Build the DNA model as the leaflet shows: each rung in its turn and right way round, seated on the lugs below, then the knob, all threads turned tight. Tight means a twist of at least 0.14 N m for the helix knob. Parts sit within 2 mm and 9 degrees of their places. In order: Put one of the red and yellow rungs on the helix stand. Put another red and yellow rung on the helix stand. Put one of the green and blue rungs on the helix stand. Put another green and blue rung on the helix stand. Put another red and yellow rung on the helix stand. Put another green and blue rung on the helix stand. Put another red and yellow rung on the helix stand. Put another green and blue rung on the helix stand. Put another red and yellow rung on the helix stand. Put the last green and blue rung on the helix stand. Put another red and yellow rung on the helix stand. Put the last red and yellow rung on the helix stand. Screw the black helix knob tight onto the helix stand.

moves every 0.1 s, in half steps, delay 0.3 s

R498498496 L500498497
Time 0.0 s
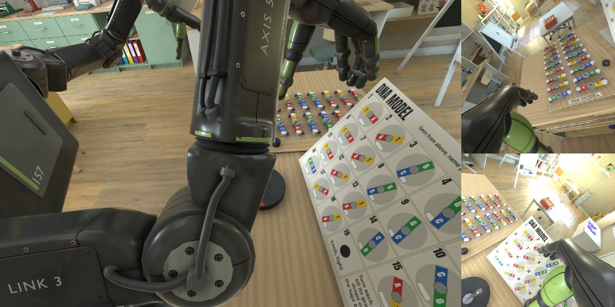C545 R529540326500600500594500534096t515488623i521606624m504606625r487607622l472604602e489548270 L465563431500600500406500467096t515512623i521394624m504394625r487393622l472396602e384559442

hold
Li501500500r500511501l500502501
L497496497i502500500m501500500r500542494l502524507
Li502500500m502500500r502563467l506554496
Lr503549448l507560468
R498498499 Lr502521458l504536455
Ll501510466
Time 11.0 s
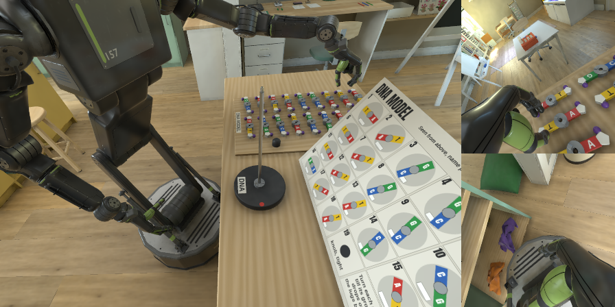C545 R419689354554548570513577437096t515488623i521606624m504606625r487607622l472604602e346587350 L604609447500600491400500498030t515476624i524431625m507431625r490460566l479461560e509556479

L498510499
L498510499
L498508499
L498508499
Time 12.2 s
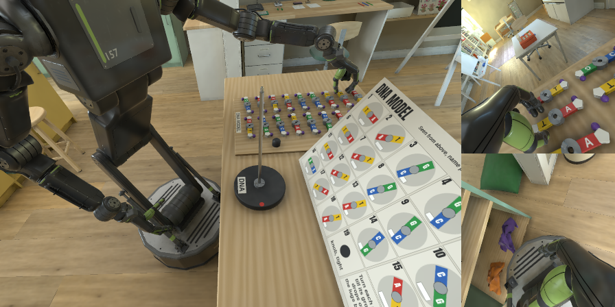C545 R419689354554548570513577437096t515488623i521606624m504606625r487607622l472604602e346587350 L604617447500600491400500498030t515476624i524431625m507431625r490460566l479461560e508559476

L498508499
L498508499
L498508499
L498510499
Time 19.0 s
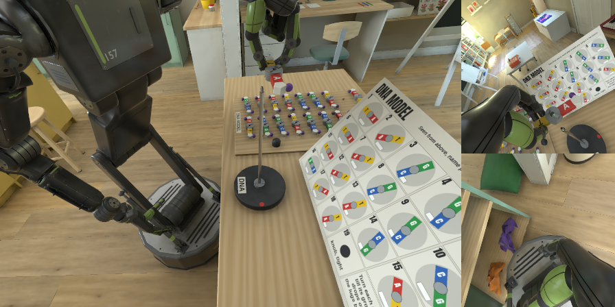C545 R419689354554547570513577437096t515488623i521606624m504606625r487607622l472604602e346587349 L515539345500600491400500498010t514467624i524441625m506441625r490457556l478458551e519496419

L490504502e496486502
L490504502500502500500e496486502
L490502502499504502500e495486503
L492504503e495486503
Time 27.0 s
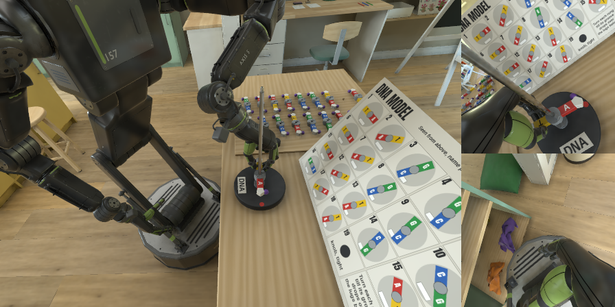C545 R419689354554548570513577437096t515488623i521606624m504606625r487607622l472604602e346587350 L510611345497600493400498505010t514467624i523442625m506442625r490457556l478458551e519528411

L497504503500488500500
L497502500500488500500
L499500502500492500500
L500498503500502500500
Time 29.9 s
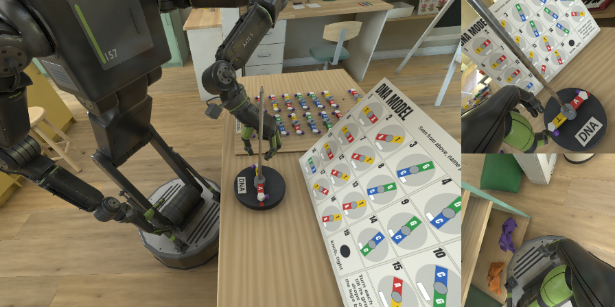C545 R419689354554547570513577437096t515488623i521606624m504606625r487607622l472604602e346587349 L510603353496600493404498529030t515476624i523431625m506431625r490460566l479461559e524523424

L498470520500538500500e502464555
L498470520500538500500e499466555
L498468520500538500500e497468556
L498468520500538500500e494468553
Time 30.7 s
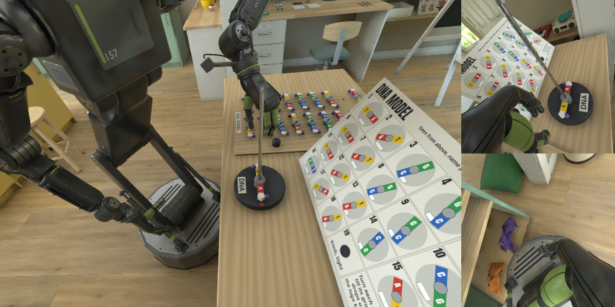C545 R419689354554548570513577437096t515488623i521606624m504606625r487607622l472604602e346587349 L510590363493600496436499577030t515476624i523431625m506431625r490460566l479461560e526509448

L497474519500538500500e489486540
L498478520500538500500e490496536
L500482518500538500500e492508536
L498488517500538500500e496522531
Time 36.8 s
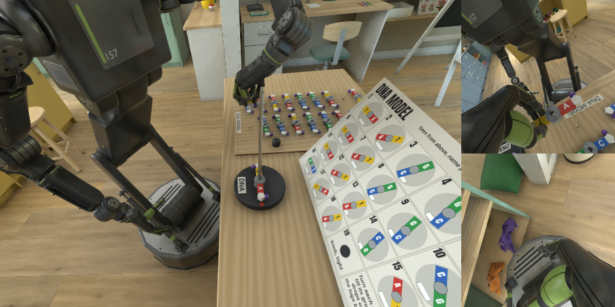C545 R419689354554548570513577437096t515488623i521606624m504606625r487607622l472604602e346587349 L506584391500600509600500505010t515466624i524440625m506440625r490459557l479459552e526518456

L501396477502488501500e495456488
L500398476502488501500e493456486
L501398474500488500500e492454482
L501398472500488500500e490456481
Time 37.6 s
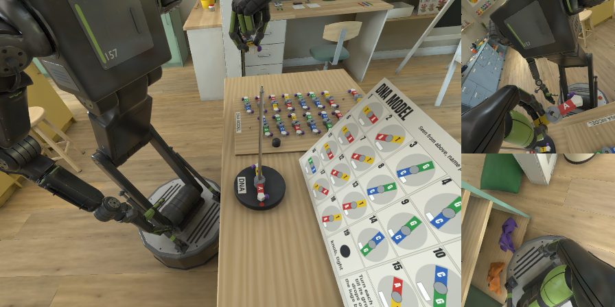C545 R419689354554548570513577437096t515488623i521606624m504606625r487607622l472604602e346587349 L507537380498600509597500524010t515466624i524440625m506440625r490457556l478459551e522496450

L505480427500480500500e493486444
L508530422500480500500e505518443
L509558420500482500500e511540438
L509558417500484500500e504536437
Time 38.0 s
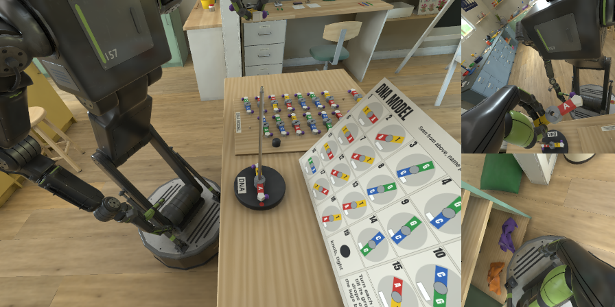C545 R419689354554548570513577437096t515488623i521606624m504606625r487607622l472604602e346587349 L508524367497600508593500537010t515466624i524440625m506440625r490457556l478459551e520490439

L507548419498484499500e497522436
L506536420498482499500e492516437
L506524420498484499500e484514433
L505520422498486499500e482522429
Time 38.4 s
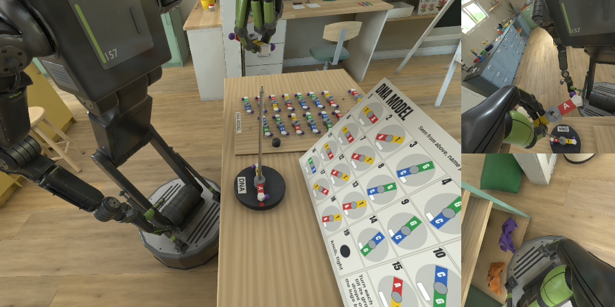C545 R419689354554548570513577437096t515488623i521606624m504606625r487607622l472604602e346587349 L509534351495600509588500547010t515466624i524440625m506440625r490457556l478459551e521495429

L504514435498488499500e483526440
L504508453498490499500
L503502479
L500498494
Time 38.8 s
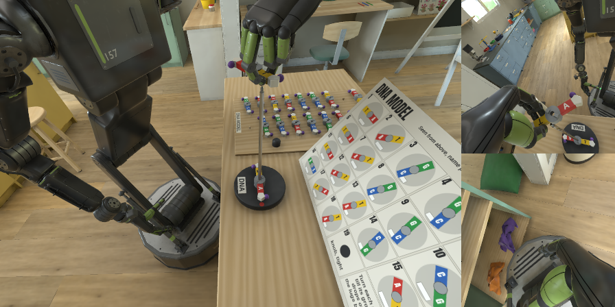C545 R419689354554547570513577437096t515488623i521606624m504606625r487607622l472604602e346587349 L511540332495600508581500558010t515466624i524440625m506440625r490457556l478459551e517501411

hold
L499498504
hold
hold
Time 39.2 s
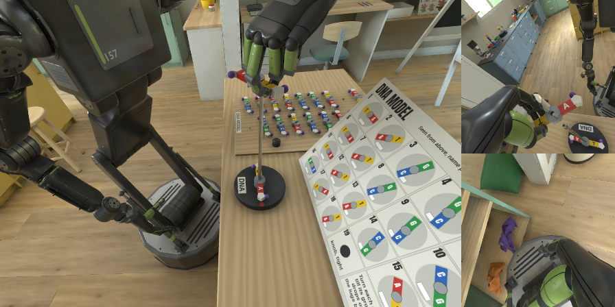C545 R419689354554547570513577437096t515488623i521606624m504606625r487607622l472604602e346587349 L511541328495600508580500560010t515466624i524440625m506440625r490457556l478459551e516501408

hold
L499496504
hold
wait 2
L500500506
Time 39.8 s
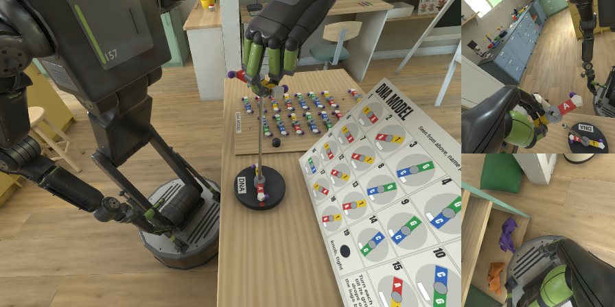C545 R419689354554547570513577437096t515488623i521606624m504606625r487607622l472604602e346587349 L511540329495600507580500560010t515466624i524440625m506440625r490457556l478459551e516501408

L502500507
L503500508
L505500510
L505502510500502500500
L505502510
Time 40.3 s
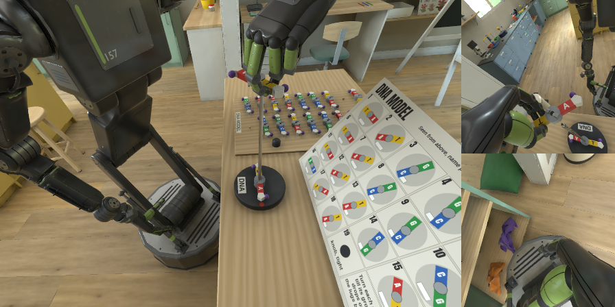C545 R419689354554547570513577437096t515488623i521606624m504606625r487607622l472604602e346587349 L511541329495600507580500560010t515466624i524440625m506440625r490457556l478459551e516502408

L505500510
L505500510498500499500
L505502510
L503504508
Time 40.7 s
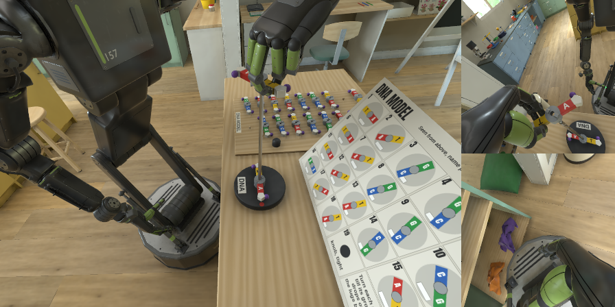C545 R419689354554547570513577437096t515488623i521606624m504606625r487607622l472604602e346587349 L513541331495600507581500559010t515466624i524440625m506440625r490457556l478459551e517502409

L503506505
L502508504
L500508503
L500508503
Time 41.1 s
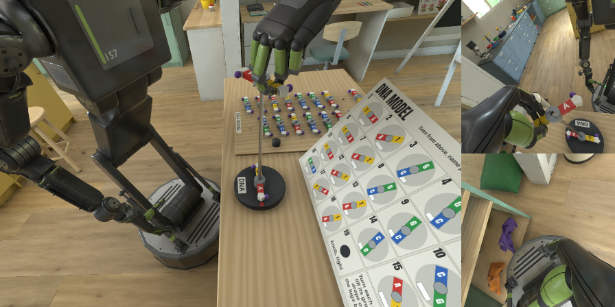C545 R419689354554547570513577437096t515488623i521606624m504606625r487607622l472604602e346587349 L514543332496600507581499559010t515466624i524440625m506440625r490457556l478459551e518503411

L499508502
L500506500
L500504500
L502502501
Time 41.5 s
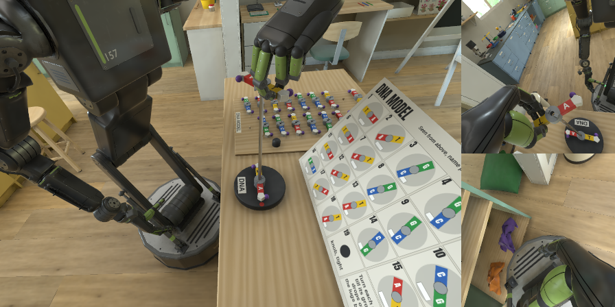C545 R419689354554547570513577437096t515488623i521606624m504606625r487607622l472604602e346587349 L514545332496600507581500559010t515466624i524440625m506440625r490457556l478459551e518504411

L500500503
L497500503
L496502505
L496502505
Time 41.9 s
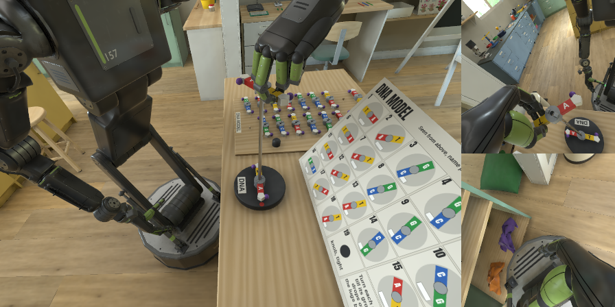C545 R419689354554547570513577437096t515488623i521606624m504606625r487607622l472604602e346587349 L514546332495600507581500559010t515466624i524440625m506440625r490457556l478459551e518505411

L495502503
L497500500
L500500500
L503500503
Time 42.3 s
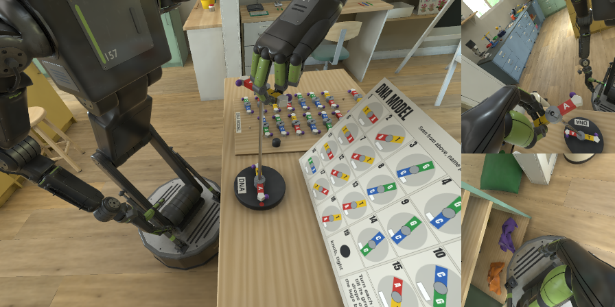C545 R419689354554547570513577437096t515488623i521606624m504606625r487607622l472604602e346587349 L514547332496600507581500559010t515466624i524440625m506440625r490457556l478459551e518505412

L505502507
L505502507
L502502504
L497502500t500481493m500509496
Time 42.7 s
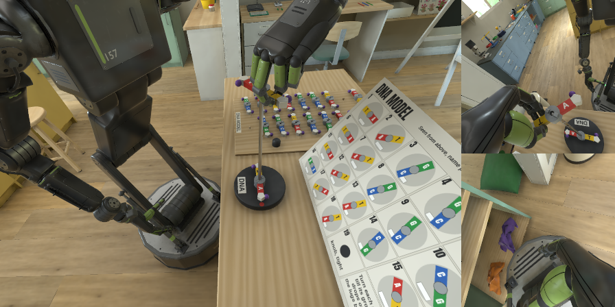C545 R419689354554547570513577437096t515488623i521606624m504606625r487607622l472604602e346587349 L514547332496600507581500559010t515466624i524440625m506440625r490457556l478459551e518506412

L494502498
hold
L499500502
L500502503
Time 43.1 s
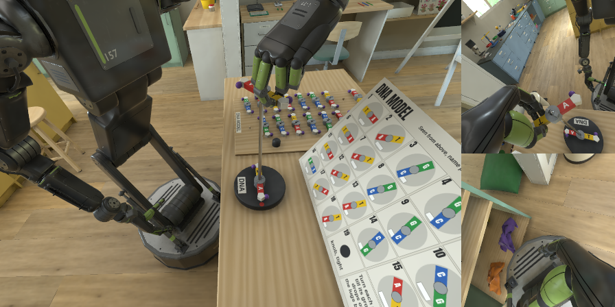C545 R419689354554547570513577437096t515488623i521606624m504606625r487607622l472604602e346587349 L514548332496600507581499559010t515466624i524440625m506440625r490457556l478459551e518506411

L502502504
hold
hold
L499504502
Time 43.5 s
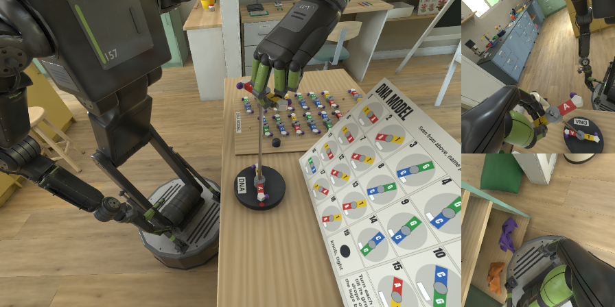C545 R419689354554547570513577437096t515488623i521606624m504606625r487607622l472604602e346587349 L514549332496600507581500559010t515466624i524440625m507440625r490457556l478459551e519506411

L499528502e503508500
L500554503500502500500e505522504
L500574503e507538501
L500584503499502502500e507544498
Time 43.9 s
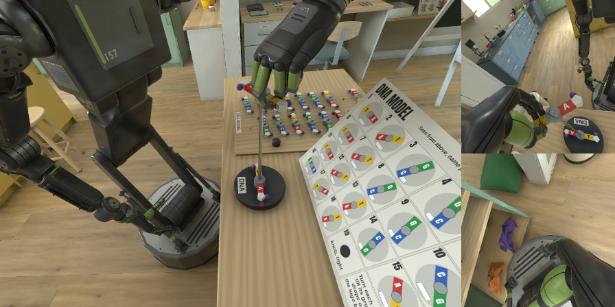C545 R419689354554547570513577437096t515488623i521606624m504606625r487607622l472604602e346587349 L514550332496600507581500559010t515466624i524440625m507440625r490457556l478459551e519507412

L500588503e505546497
L500588503498502499500e503546497
L499588502498502499500e499548492
L499588502500502500500e495550493
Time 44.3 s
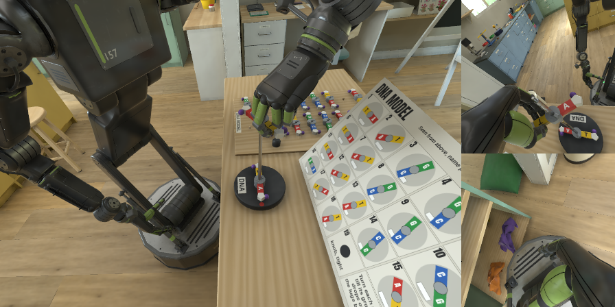C545 R419689354554547570513577437096t515488623i521606624m504606625r487607622l472604602e346587349 L514566332495600507582500558010t515466624i524440625m507440625r490457556l478459551e520513412

L500588503500502500500e493550486
L500588503e491550489
L502586501498502499500e488550487
L500582503e486550485
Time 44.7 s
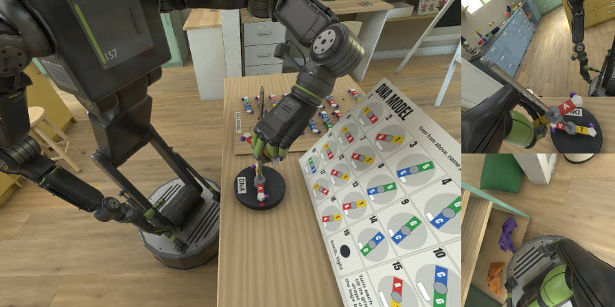C545 R419689354554548570513577437096t515488623i521606624m504606625r487607622l472604602e346587349 L514586332495600507582500557010t515466624i524440625m507440625r490457556l478459551e520524411

L500568503498502499500t502481493e486540485
L500552503
L500532503500500500500
L500514503500496500500
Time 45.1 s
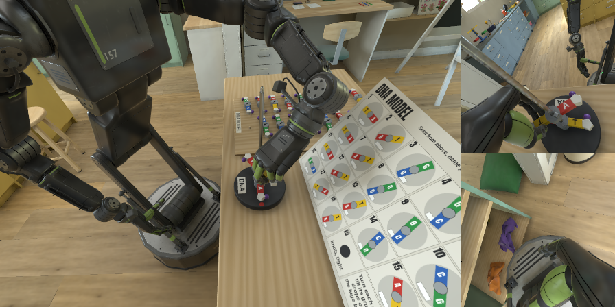C545 R419689354554547570513577437096t515488623i521606624m504606625r487607622l472604602e346587349 L514604332495600507583501556010t515466624i524440625m507440625r490457556l478459551e517535408

L502506504500492500500
L503504505500488500500
L502502504498488499500
L502500504498492499500
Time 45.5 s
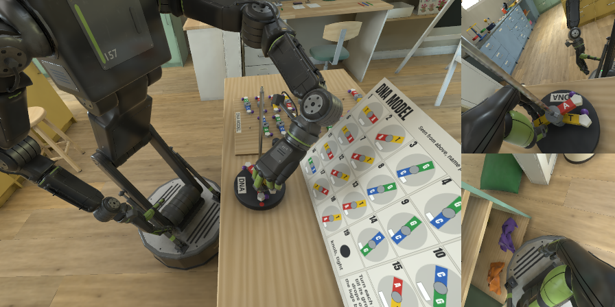C545 R419689354554547570513577437096t515488623i521606624m504606625r487607622l472604602e346587349 L514611332495600506582501557010t515466624i524440625m507440625r490457556l478459551e515540406

L500498503500502500500
L497498500499510502500
L497500500499510502500
L499500502500504500500
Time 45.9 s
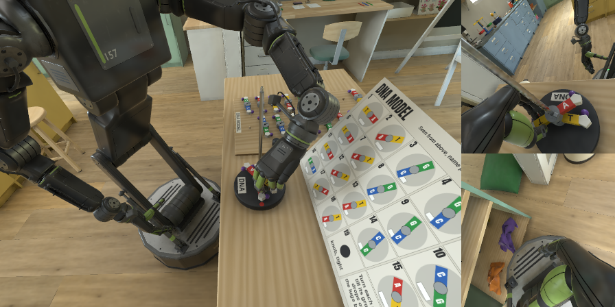C545 R419689354554547570513577437096t515488623i521606624m504606625r487607622l472604602e346587349 L514611332495600506578500562010t515466624i524440625m507440625r490457556l478459551e517540409

hold
hold
Lt501490497i499506498m500505498
Lt500501500i500501500m500501500
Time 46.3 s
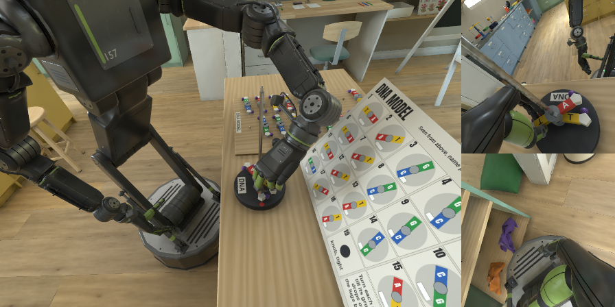C545 R419689354554547570513577437096t515488623i521606624m504606625r487607622l472604602e346587349 L514611332495600506581501559010t515466624i524440625m507440625r490457556l478459551e515540407

Lt500502500i500498500m500498500
Lt500503500i500497500m500497500
hold
hold
L500486500t500506500i500495500m500494500r500500503l500501501
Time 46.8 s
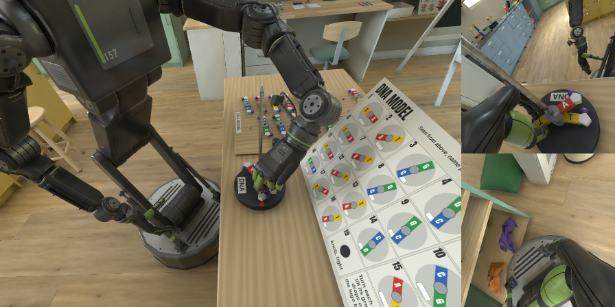C545 R419689354554547570513577437096t515488623i521606624m504606625r487607622l472604602e346587349 L514611332495600506581501559014t516468624i524439625m507439625r490457556l478459551e516540407

L503466497i500495500r500501504l501502505
L508452488500494500500i500496500r500503504l500501504
L516452479500484500500i500498500r500501505
L524454479500474500500r500501505l500500502e506472500
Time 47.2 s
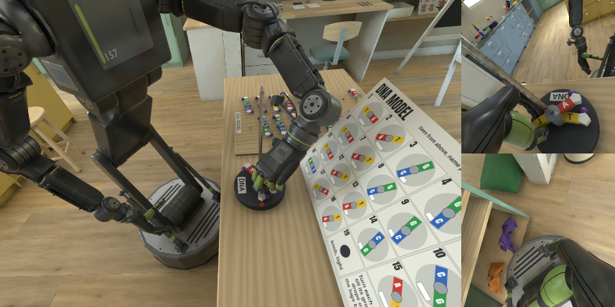C545 R419689354554547570513577437096t515488623i521606624m504606625r487607622l472604602e346587349 L514611332495600506581501559020t515471624i524435625m507435625r490458557l478459551e516540407

L532458485500468500500r500500504e509468514
L533468505500464500500e521472531
L527482529499462502500r500500501l500500502
L525492551498462499500r500500501
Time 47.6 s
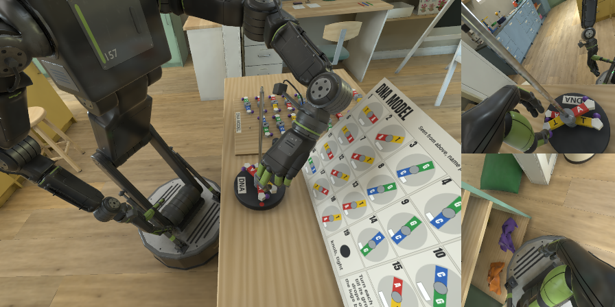C545 R419689354554547570513577437096t515488623i521606624m504606625r487607622l472604602e346587349 L517601328494600506574501567028t515475624i524431625m507431625r490460563l478460556e517535407

L523498565498462499500
L525498572500462500500l501500501
L524500576499464502500e517470590
L524502576499464502500e510470589
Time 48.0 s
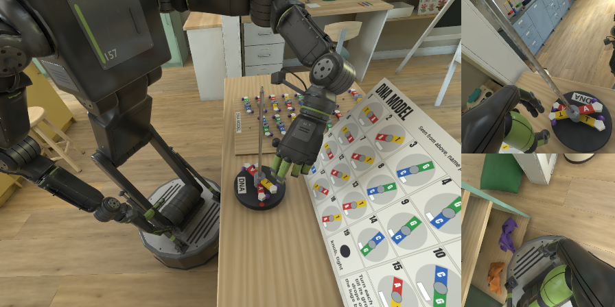C545 R419689354554547570513577437096t515488623i521606624m504606625r487607622l472604602e346587349 L524597333493600504553500585029t515475624i524431625m507431625r490460566l478460558e522530419

L522502575500462500500l500501501e505470582
L522502575500462500500
L524500576500464500500
L524502576500464500500
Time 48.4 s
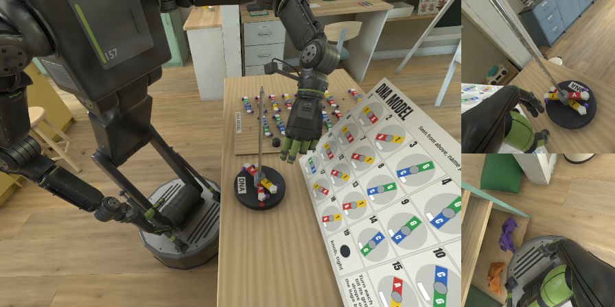C545 R419689354554547570513577437096t515488623i521606624m504606625r487607622l472604602e346587349 L529598348492600501528501596029t515475624i524431625m507431625r490460566l479460559e526524438

L522502575500462500500
L522502575502462501500
L522502575502462501500e482490566
L521502574500464500500e477508575
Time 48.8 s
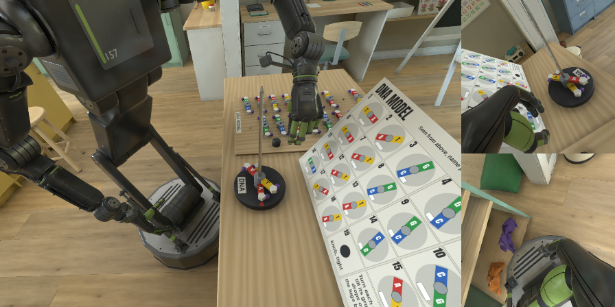C545 R419689354554548570513577437096t515488623i521606624m504606625r487607622l472604602e346587349 L535599366492600499496501600029t515475624i524431625m507431625r490460566l478461560e525516458

L521504574500464500500e473522577
L522504572502462501500e470528574
L522502572502462501500
L522502572500462500500
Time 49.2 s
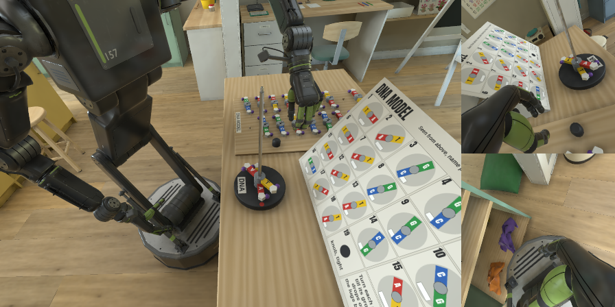C545 R419689354554548570513577437096t515488623i521606624m504606625r487607622l472604602e346587349 L540599380492600497472501596029t515475624i524431625m507431625r490460566l478461560e522515470

L523502571500462500500
L522502572500462500500
L520502571500462500500
L520502571500462500500
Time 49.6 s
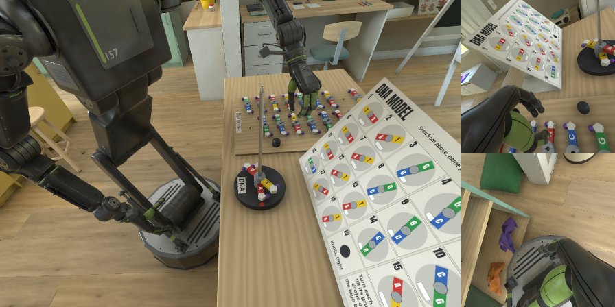C545 R419689354554548570513577437096t515488623i521606624m504606625r487607622l472604602e346587349 L545600398493600494443501582029t515475624i524431625m507431625r490460566l478461560e513521488

L522502569502464501500
L522502569502464501500
L522504569500462500500
L521504567501462498500
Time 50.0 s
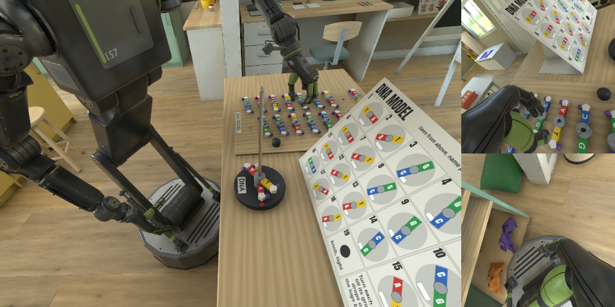C545 R419689354554548570513577437096t515488623i521606624m504606625r487607622l472604602e346587349 L550601411495600493425501566029t515475624i524431625m507431625r490460566l478461560e507522495

L520506562501462498500
L517508557500464500500
L515510553500464500500
L516514554502466501500
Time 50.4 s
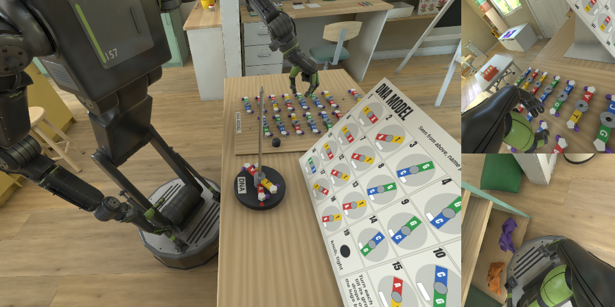C545 R419689355554548570513577437096t515488623i521606624m504606625r487607622l472604602e346587349 L555602427497600492409501542029t515475624i524431625m507431625r490460566l478461560e500523502

L519522557502468501500
L518526553500472500500
L512524537501478498500
L507516519501486498500
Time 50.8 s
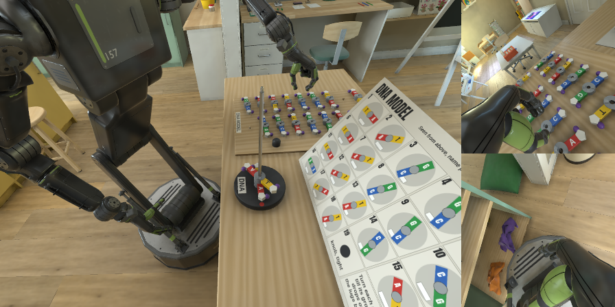C545 R419689355554548570513577437096t515488623i521606624m504606625r487607622l472604602e346587349 L560605440499600491401500514029t515475624i524431625m507431625r490460566l478461560e496524505

L502506504
hold
L498498499
hold
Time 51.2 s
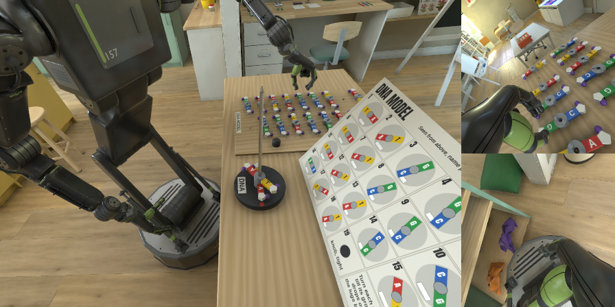C545 R419689355554548570513577437096t515488623i521606624m504606625r487607622l472604602e346587349 L562610448501600491400501500029t515475624i524431625m507431625r490460566l478461560e496524505

L500508497
L498526496
L497536495
L498534493e522502484
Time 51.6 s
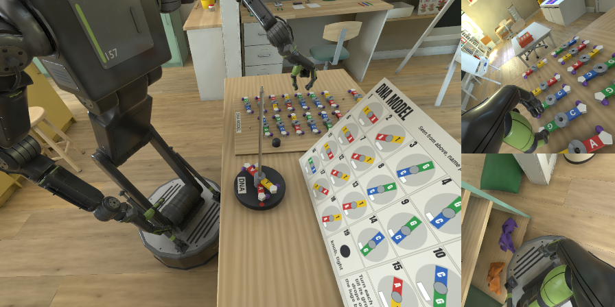C545 R419689354554548570513577437096t515488623i521606624m504606625r487607622l472604602e346587349 L562610448501600491400501500029t515475624i524431625m507431625r490460566l478461560e496524505

L500528497502500501500
L501522496
L498518499
hold
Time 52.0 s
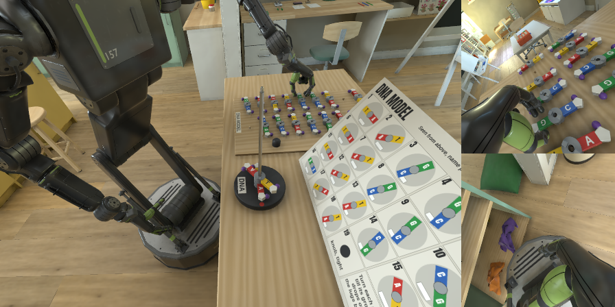C545 R419689355554548570513577437096t515488623i521606624m504606625r487607622l472604602e346587349 L562617447500600491400500500029t515475624i524431625m507431625r490460566l478461560e499525503

hold
Lt500495500i500505500m499505500
Lt500489500i500511500m500511500
Lt500489500i500511500m500511500
Lt500496499i499502499m500502499l501500499
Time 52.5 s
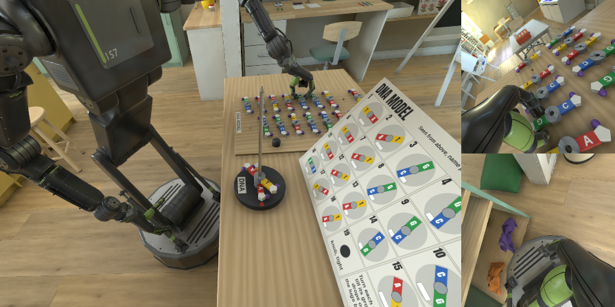C545 R419689355554548570513577437096t515488623i521606624m504606625r487607622l472604602e346587349 L562620447500600492400500500029t515475624i524431625m507431625r490460566l478461560e502526501

Lt501490496i499504498m499503498r500500498l501499498
Lt502482493i498507497m499507496r500500497l501500497
L500496497t502482493i498509497m499508496r500500497l501500497
L500482497i498510497m500509496r500500497
